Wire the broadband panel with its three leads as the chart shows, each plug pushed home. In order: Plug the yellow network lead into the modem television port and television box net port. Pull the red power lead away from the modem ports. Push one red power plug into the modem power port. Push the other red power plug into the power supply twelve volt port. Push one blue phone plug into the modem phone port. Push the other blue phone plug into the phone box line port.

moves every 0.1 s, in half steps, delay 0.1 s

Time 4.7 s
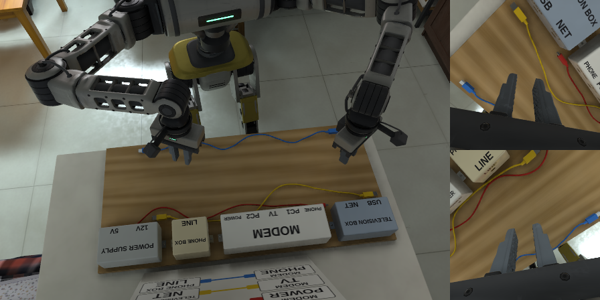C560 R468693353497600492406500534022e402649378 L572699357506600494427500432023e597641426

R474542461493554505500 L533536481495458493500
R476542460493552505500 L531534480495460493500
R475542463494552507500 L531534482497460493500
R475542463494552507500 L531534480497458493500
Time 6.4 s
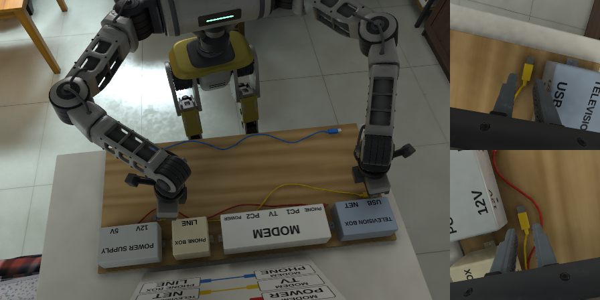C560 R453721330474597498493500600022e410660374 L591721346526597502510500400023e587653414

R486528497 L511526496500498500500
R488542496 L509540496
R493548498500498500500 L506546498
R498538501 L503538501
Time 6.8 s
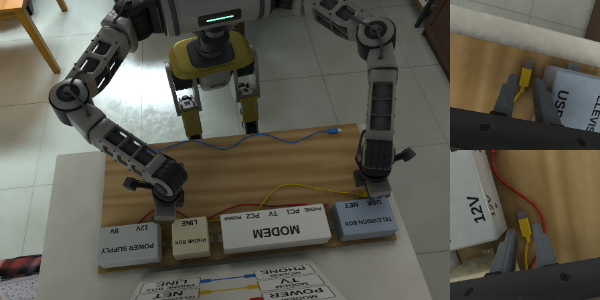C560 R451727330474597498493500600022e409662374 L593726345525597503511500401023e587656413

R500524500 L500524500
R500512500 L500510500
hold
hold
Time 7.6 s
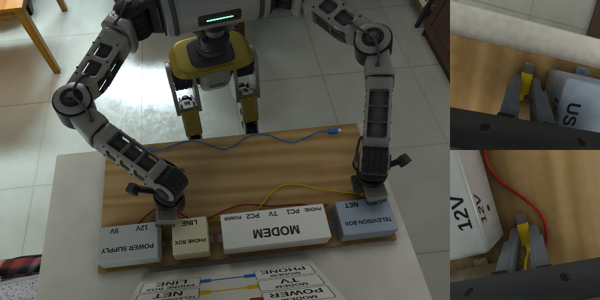C560 R451733330474597498492500600013e409665374 L593732345526597502511500401013e586659413

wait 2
R502484506500496500500 L498494505500504500500
R509466512500490500500 L497486510500510500500
R529448519500476500500 L498476516500522500500
R551440526500464500500e511464496 L495470519500536500500e530464527
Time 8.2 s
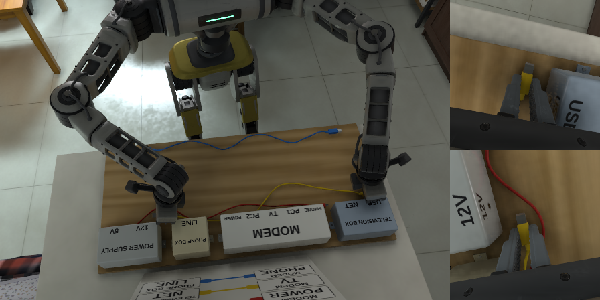C560 R452729331474597497489500599013e408663374 L593731346526597501507500400013e588658414

R570446527500454500500 L492468523500546500500
R580460525502450499500 L487468522502550499500
R587474520502448499500 L482470520503552501500
R591482519500446500500 L477472517501552502500
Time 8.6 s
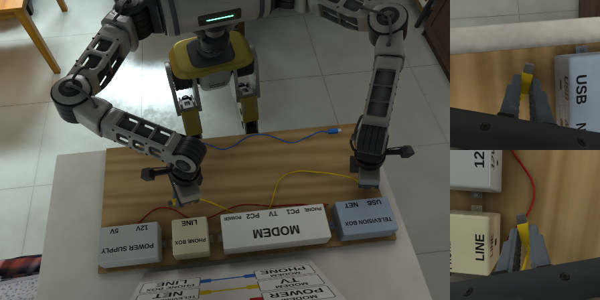C560 R463719336476597490462500593013e413657373 L591725350526596494480500402013e595651421

R594490517500446500500 L472478515500552500500
R596496515500446500500 L464484512500554500500
R594504511500446500500 L458494503500554500500
R594508511499446498500 L460502496501552502500
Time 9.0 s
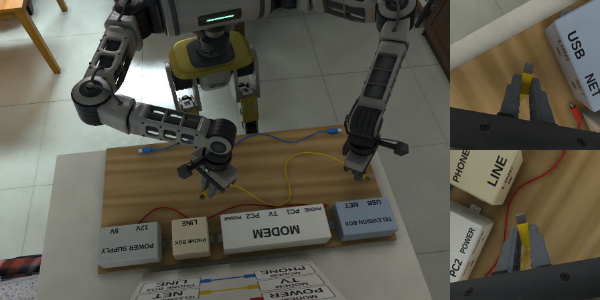C560 R486715341482597481425499566013e426656370 L585719354521597484439500421013e599648427

R595512508499446498500 L463514486501552502500
R596518506499446498500 L467520481500552500500
R595526502500446500500 L473524474500554500500
R587532497500448500500 L480524471500552500500
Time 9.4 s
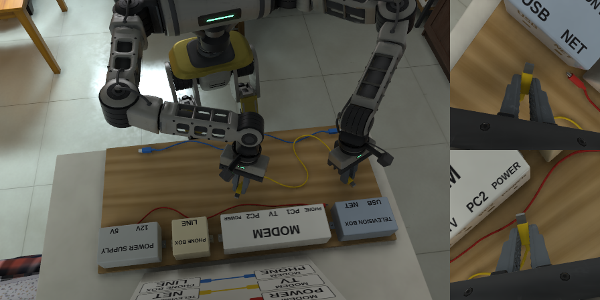C560 R504717343491597476406500535013e440658370 L577721352514597478415500447013e599650427

R571532490499456498500 L489520472500544500500
R552530484499464498500 L494514474498536501500
R530522482499474498500 L497508482498526501500
R513514482500484500500 L498504490500516500500
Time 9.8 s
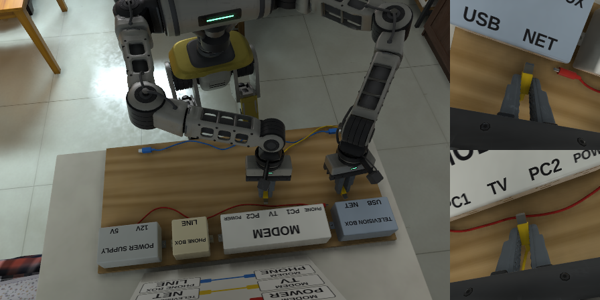C560 R522725342501597474400500497013e452662371 L574726345504597475402500483013e598654424

R502506489
hold
hold
L502500499
R499500496 L506500498
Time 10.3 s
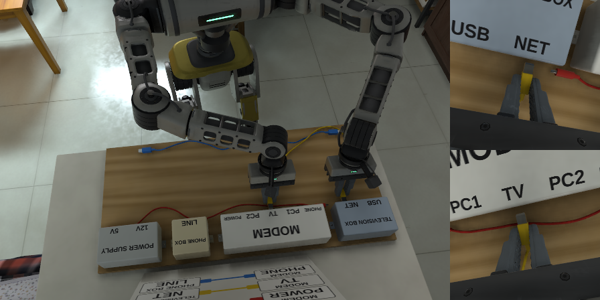C560 R524727339502597474401500490013e454663372 L573726344503597474401500490013e597655423

R498500494 L507500495
R500500494 L506500493e494492496
R499500492 L503500490e494496496
R499498492 L502498489e493500492
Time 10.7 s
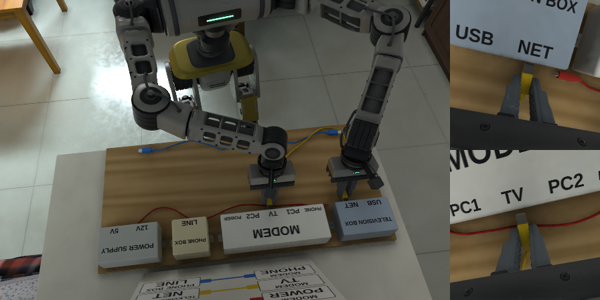C560 R524727338502597474400500490013e454664372 L575726343502597474401500490013e597654423

R500498494 L502500489
R500500496 L502500489
R502500493 L501500487
R501502491 L501500485
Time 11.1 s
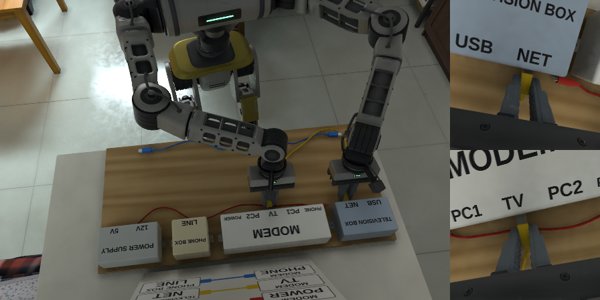C560 R524726337502597474400500490013e454664372 L575726341502597475401500490013e595655421

R501502491 L502500482
R501500491 L503500480
R500500489 L503500480
hold
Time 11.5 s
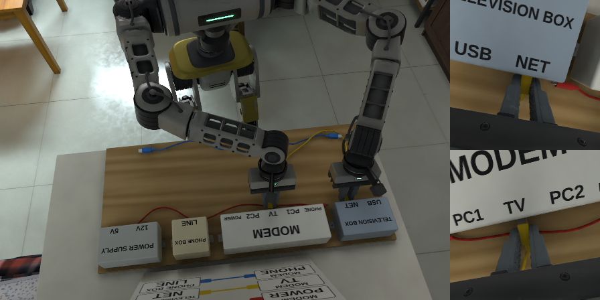C560 R524726336502597475400500490013e455664372 L575726340502597476401500490013e594655419

hold
hold
hold
R501500491
R499500487 L501500487
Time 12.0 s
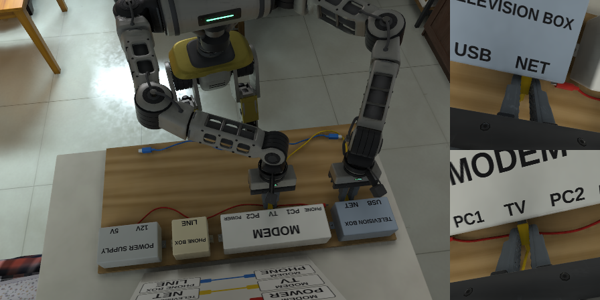C560 R524726335502597475401500490013e455664372 L575726339502597476401500490013e593655419

R501500485 L501500491
R500500483 L500500496
R499500481497500499500
R500500477
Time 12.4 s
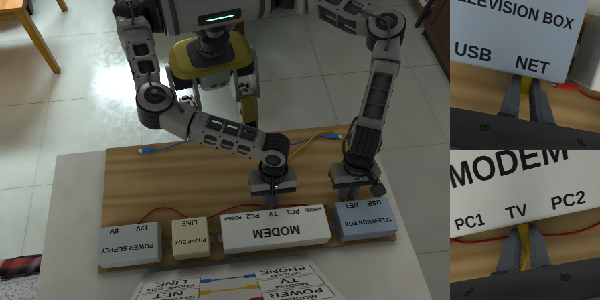C560 R524726334502597476401500490013e456664372 L575726339503597475401500490013e594655420

R499500481
hold
hold
R499500492 L500500500
R498500501 L499500503
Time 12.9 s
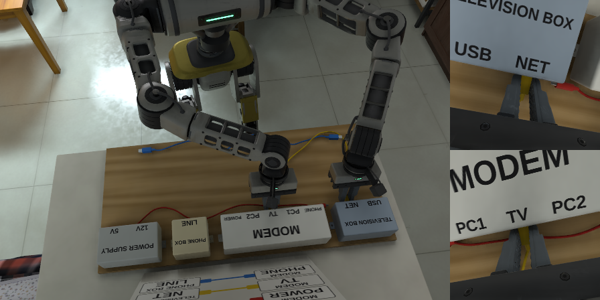C560 R524726333502597476401500490013e457664373 L575726339503597475401500490013e594655420

hold
R498500501
hold
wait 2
R497500499500500500514 L500498500500500500514
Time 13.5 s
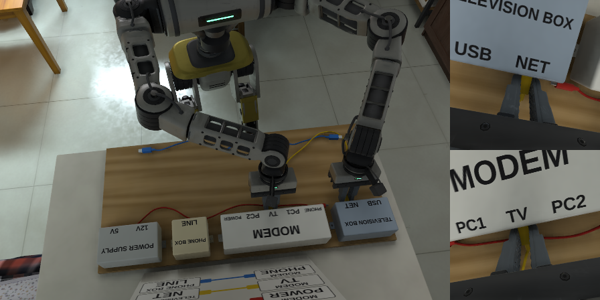C560 R524726333503597474401500490013e455664372 L575726339503597474401500490013e594655420

R499500498500500500513 L500498500500500500513
hold
hold
R500500500
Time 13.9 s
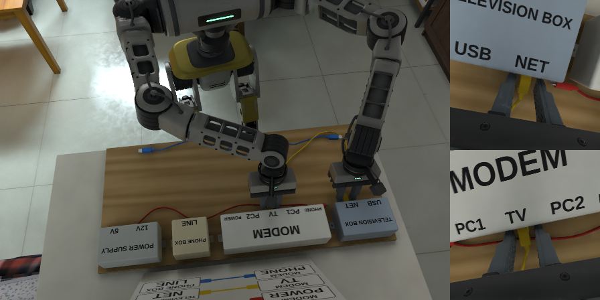C560 R524726333503597474401500490026e455664372 L575726339503597474401500490026e594655420

hold
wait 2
R500492504500504500496
R495484510503512501500
R489472517504526500500
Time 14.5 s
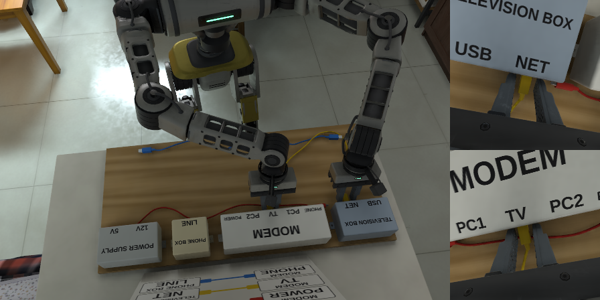C560 R524725334502597474400500492022e455664372 L575726339503597474401500490026e594655420

R484466521504538500500
R474468521504546500500
R464474518506554498500
R457486512507556497500 L499502498
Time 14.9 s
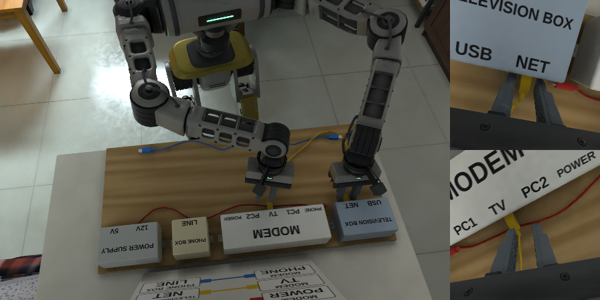C560 R519719338495597478402500522022e454660372 L575726339503597474401500490026e594655420

R453496507507556497500
R455508505506556498500 L500500500
R458518501506556498500
R464528497507558495500
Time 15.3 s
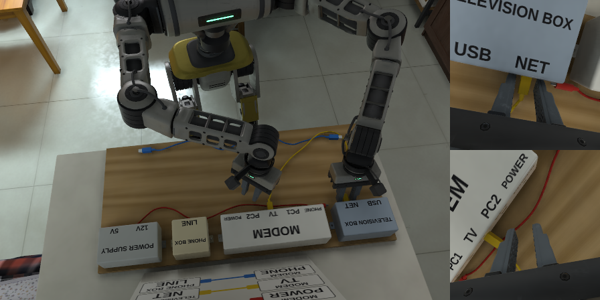C560 R509719339490598486420501560022e448660370 L575726339503597474401500490026e594655420

R471534492505558496500
R479540491504556494500
R487544494502554495500
R494538496502548495500
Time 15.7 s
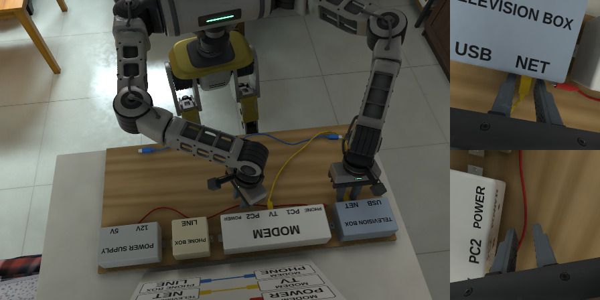C560 R504725338489599494448500586022e444664370 L575726339503597474401500490026e594655420

R499530498500536496500
R499520498501524497500
R499512498501516497500
R502506499499508498500
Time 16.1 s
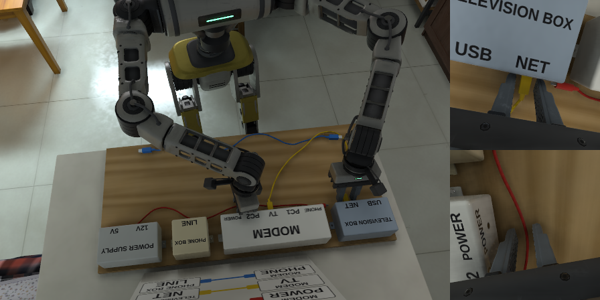C560 R503732337491600498475500597022e444668370 L575726339503597474401500490026e594655420

hold
hold
hold
R500500500500500500478
hold
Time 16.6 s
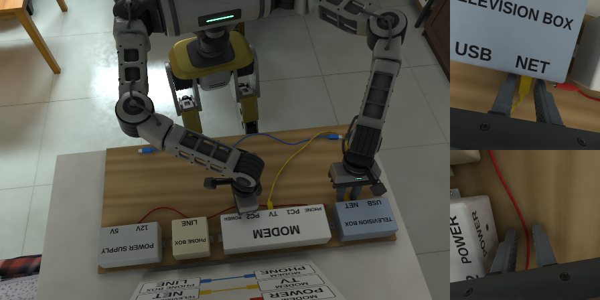C560 R503733337492600498479500598021e444669370 L575726339503597474401500490026e594655420

hold
hold
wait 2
R486498514500502500500 L498486507500496500500
R470496527500506500500 L493472516500492500500
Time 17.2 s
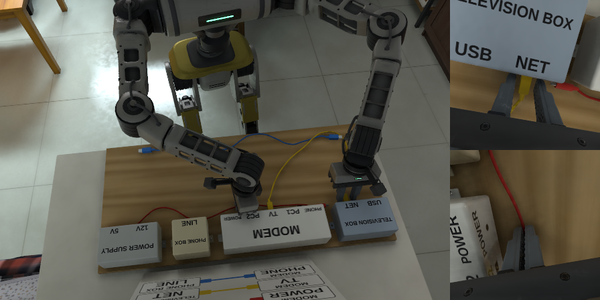C560 R503733337492600498479500598003e444669370 L575726339503597474401500490026e594655420

R447496542500510500500 L476458526500480500500
R429496551501516502500 L456454530500470500500
R419496552503522501500 L439462526500462500500
R416498549502524499500e407486514 L427478517502456499500
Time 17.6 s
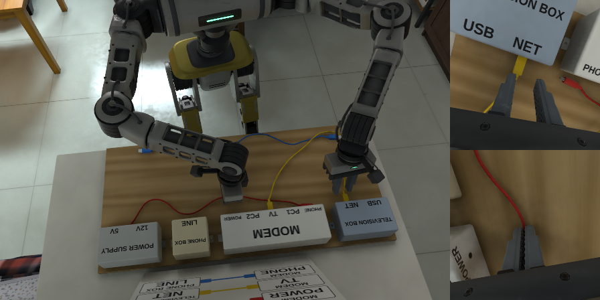C560 R493732345491600498486501599003e430668370 L570718344506596474403500476026e595649422

R414500544502526499500e407488521 L422492509502454499500
R411500541503526501500 L420498505500454500500
R409502535501526502500 L419502501500454500500e439488459
R411502530501526502500 L420502498500454500500e432490457
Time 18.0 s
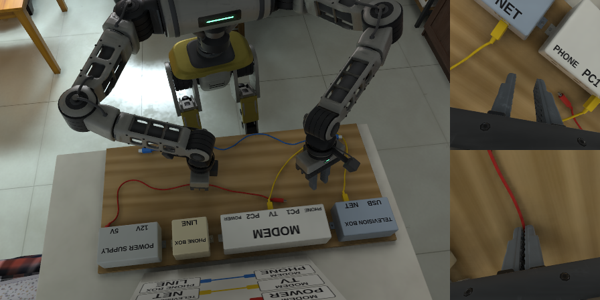C560 R476732354492600500503500600003e410666374 L556715346514597478414500449026e586645415

R424504525501522502500 L431504499500460500500e440498465
R439504519500516500500 L446504499501468502500e452502476
R459502511500512500500 L465502498499478503500
R475500507 L478502498500488500500
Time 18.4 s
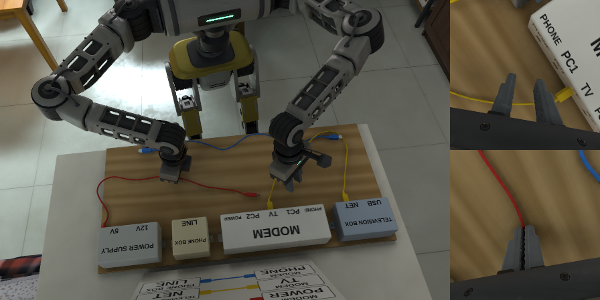C560 R457733360492600501521501598003e394665381 L539716346520597484436500423026e573644407

R488500502501502502500 L489502498
L496500500500498500500
R500500500
hold
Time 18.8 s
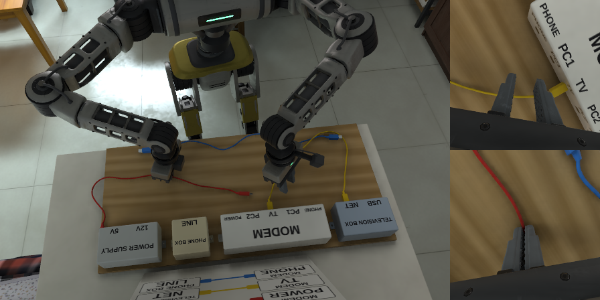C560 R454733361491600502524500597003e391665383 L536716345521597485441500419026e570644406

R500500500500500500518
L496500500
R500498500 L487500501500498500500
R495488498500496500500 L479500502500494500500
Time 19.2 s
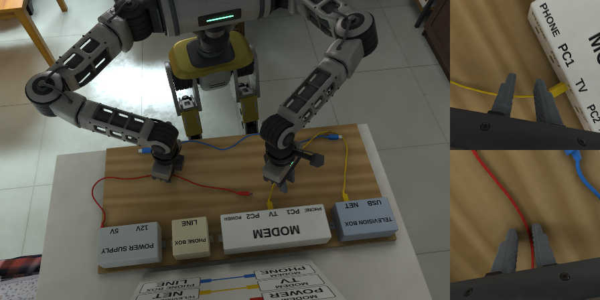C560 R454733361491600502524500597021e391665383 L535716345521597485441500419026e570644406

R489476494500488500500 L473500502500492500500
R475466486501472502500 L471502503500490500500
R461462476501456504500 L469502503500488500500
R451466467500444506500 L468500501500486500500
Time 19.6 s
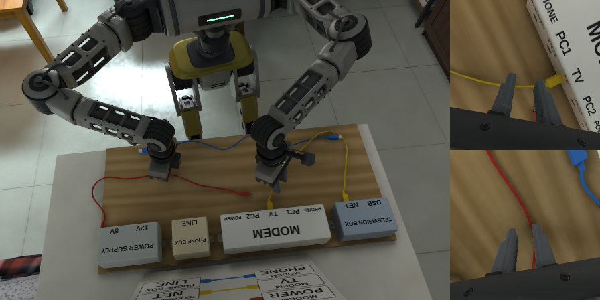C560 R452729360491600501517500598021e390663384 L531716346522597486445500417026e566645404

R446472465500438506500 L468500501500486500500
R445478463500436506500 L469502503500488500500
R446482461498434505500 L469502503500488500500
R446486459498434505500 L470502501500486500500
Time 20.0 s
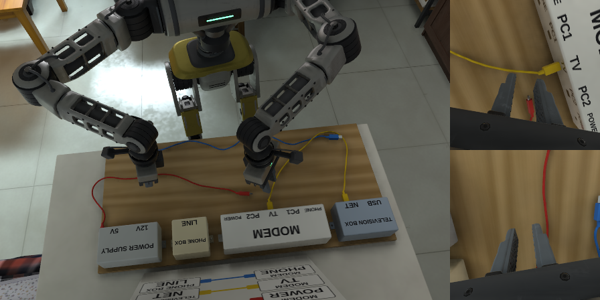C560 R440722352487599496470500595021e384661389 L523716346523597489454500411026e560646402

R445490457498434505500 L468502501500486500500
R447492456495434504500 L468504501500488500500
R447494456495434504500 L471504503500488500500
R449496455495434504500 L471504503500488500500
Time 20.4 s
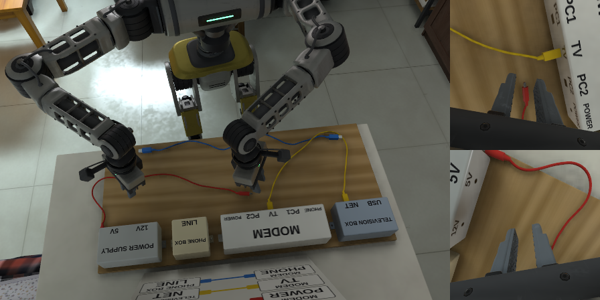C560 R428719343488598487428500569021e379660395 L516717346524597491464500407026e553647400

R451498457495434504500 L469506503500488500500
R451500455494434502500 L469508503498486501500
R453504456494434502500 L473510502498486501500
R463508460494444502500 L478512500500490500500
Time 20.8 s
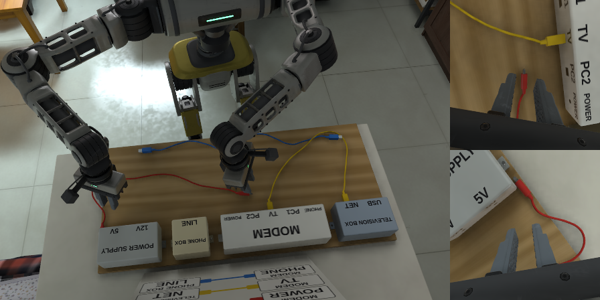C560 R417719333494598479404500527021e375661400 L510718347525597493473500404026e547649399

R474510467494456500500 L485512501500492500500
R486508475496468500500 L492510501500494500500
R494506485498480501500 L496506500
hold
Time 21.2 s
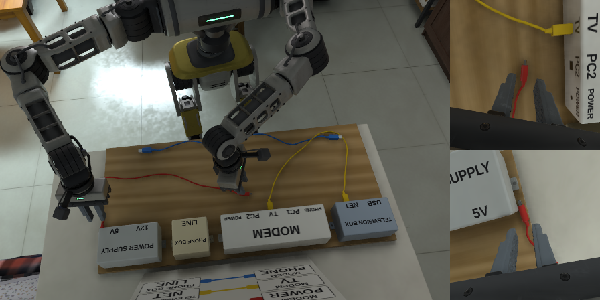C560 R411720325502597474400500492021e373662401 L506721347525597495480500402026e543651399

R499502498500498500500 L500502500500500500500
hold
hold
R503516497500498500500e502496495 L506514500500490500500
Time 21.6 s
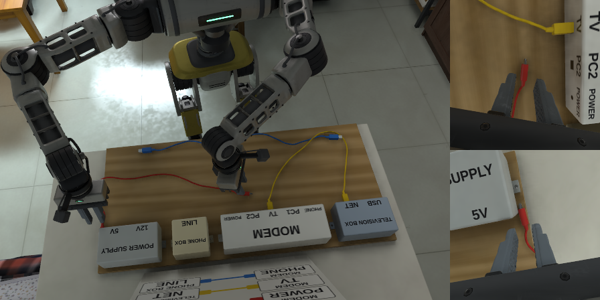C560 R411721324503597474401500488021e374662401 L506721347525597495480500402026e542651399

R503532492500494500500 L510528498500482500500
R504544488500494500500 L508542499500482500500
R502546489500496500500 L504546499500488500500
R502536493 L502536499500494500500
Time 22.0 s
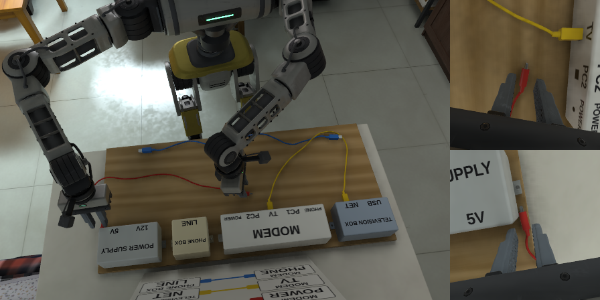C560 R411725323504597475401500486021e375663399 L507725347526597497488500401026e542655398

R500522496500498500500 L500522500
R499510498 L500510500
hold
R500500500
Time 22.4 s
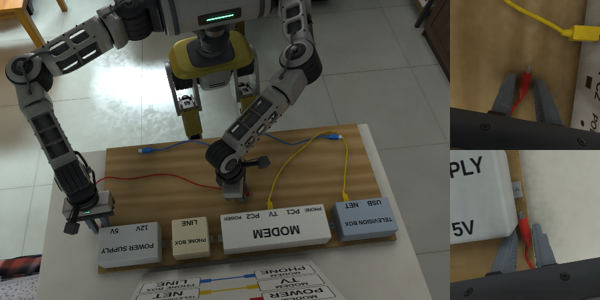C560 R412732321504597475401500484021e376664398 L508732347526597498493500400026e540658398

hold
R500500500500500500479 L500500500500500500474
hold
hold
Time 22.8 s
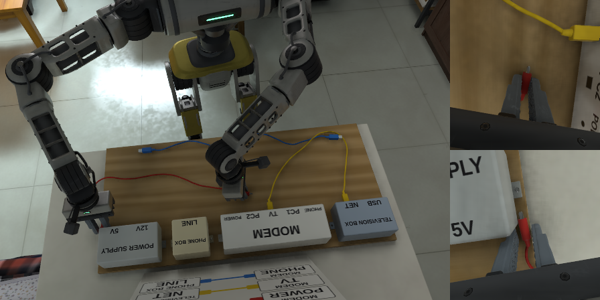C560 R412732321504597475401500484020e376664398 L508732347526597498493500400011e541658398

hold
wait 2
R497496510 L500496500500504500500
R495492521 L499490498500512500500
R495486536500502500500 L500484494500524500500
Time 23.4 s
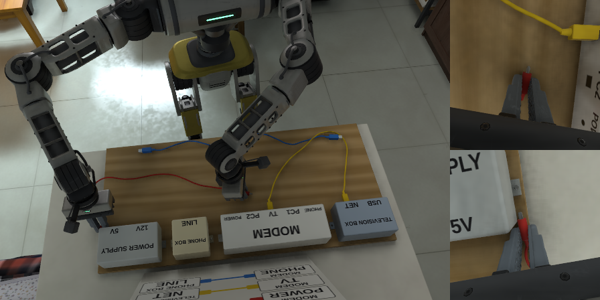C560 R411732323504597475401500484011e376664398 L508732347526597498490500400010e541658398

R496482546 L496480491500536500500
R508480544500502500500 L494478490500544500500
R523480538500502500500 L491478488500550500500
R539482528500502500500 L487482488500554500500
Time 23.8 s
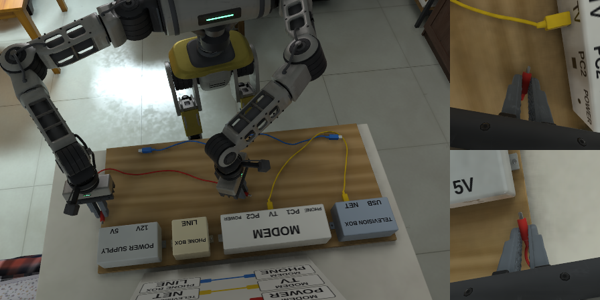C560 R412728332504597474401500485011e371663405 L507727345524597491463500407010e543655398

R550486517 L482484487500554500500
R557492508500502500500 L480490488500554500500
R557496504 L478494487501554502500
R556498500502502499500 L476500488501554502500
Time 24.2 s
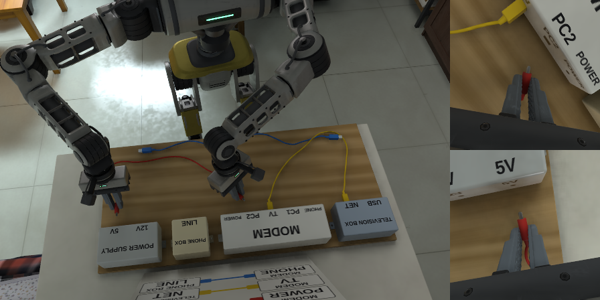C560 R423725336503597474401500487011e372663403 L503725342519597482428500430010e544653399

R556500496500504500500e524494463 L478504487500554500500
R556502489 L481508484498554501500
R553502488500502500500 L485508482498552501500
R544504485 L489506483500544500500
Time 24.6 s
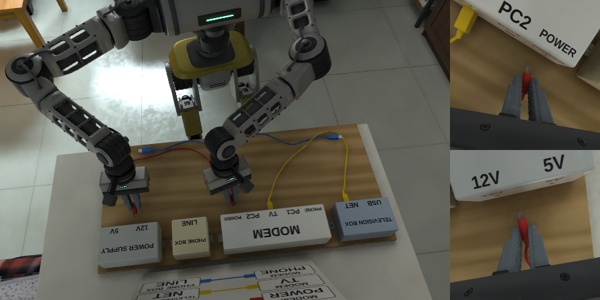C560 R435726334503597474401500489011e378662395 L498726339509597476407500464010e545654399

R531506482 L494504485500536500500
R517504483 L498502490500526500500
R506502489499502498500 L502500493500516500500
R502500495
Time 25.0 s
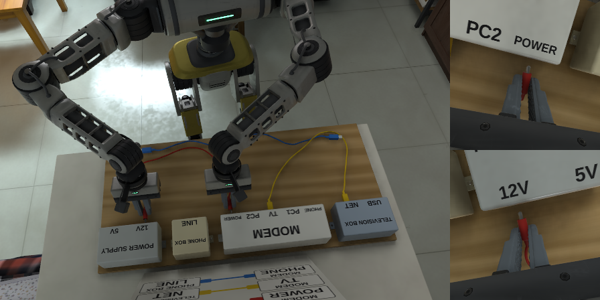C560 R441726331503597474401500489011e383663390 L497726336503597474401500488010e546656398

R499500498500500500500
hold
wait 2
R499500498 L500500496
R499500496 L503500492
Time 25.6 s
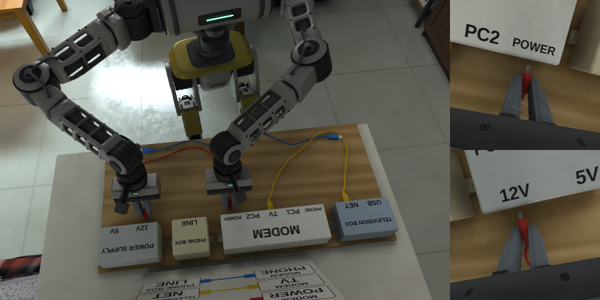C560 R441726331503597474401500490011e384663389 L497726336503597474401500490010e547656398

R498500494 L505500492
L503500490
R499500496 L501500491
R499500496 L501500491
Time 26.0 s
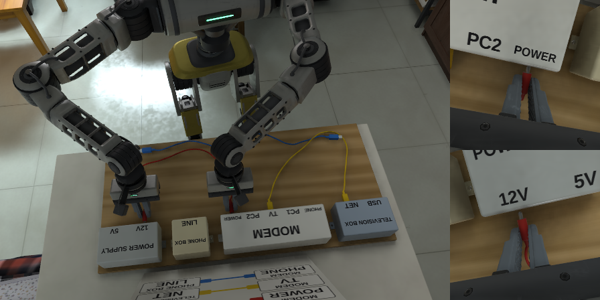C560 R441726330503597474401500490011e384663389 L498726334503597474401500489010e546657398

R500500496 L502500489
R500500496 L501500487
R500500496 L502500484
R500500494 L502500482
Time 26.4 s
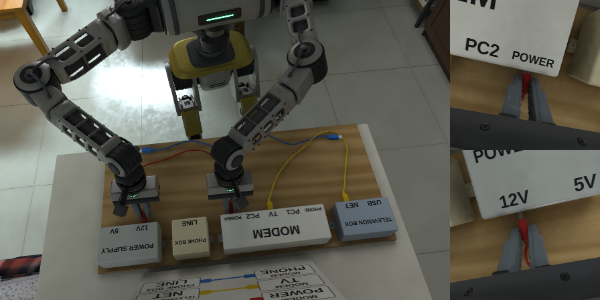C560 R441726329503597474401500490011e384663389 L498726333503597475401500490010e544658398

R502502493 L503500480
R502502493 L503500480
hold
hold
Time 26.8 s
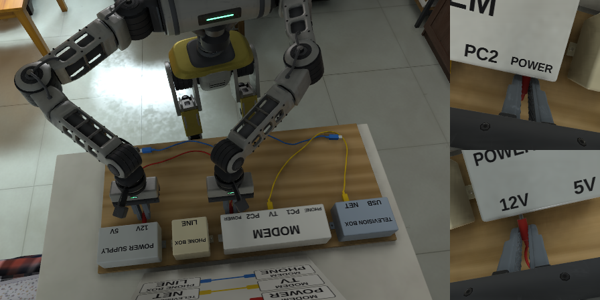C560 R440726328502597475400500490011e385663388 L498726331503597476401500490010e542659398

hold
R501502491 L501502487
R501502487 L502502489
R502502484 L502500493
R502502482 L500500496
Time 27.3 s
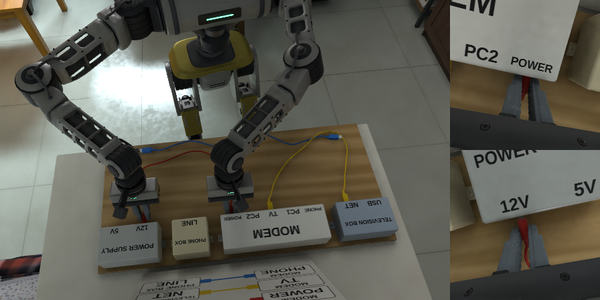C560 R441726328502597475401500490011e385663388 L498726331503597476401500490010e542659398

R501502480
R502502482
R502502484
L500500496
